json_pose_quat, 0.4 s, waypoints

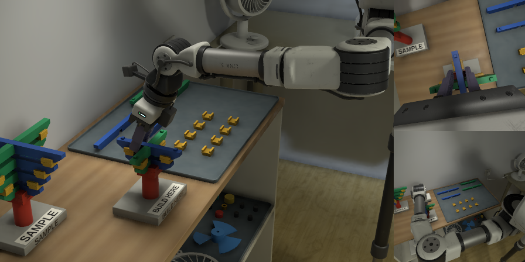R 775 142 150, 34 -16 -93, -39 -92 1, 28. Base. Camera 647 1374 814, 0 -89 -46, -100 -1 1
{"arm": {"position": [0.775, 0.142, 0.150], "rotation": [0.045, 0.961, -0.196, 0.188], "gripper": 0.028}, "base": [0.000, 0.000, 0.000]}

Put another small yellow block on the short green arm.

{"arm": {"position": [0.767, 0.132, 0.194], "rotation": [0.053, 0.952, -0.238, 0.186], "gripper": 0.040}}
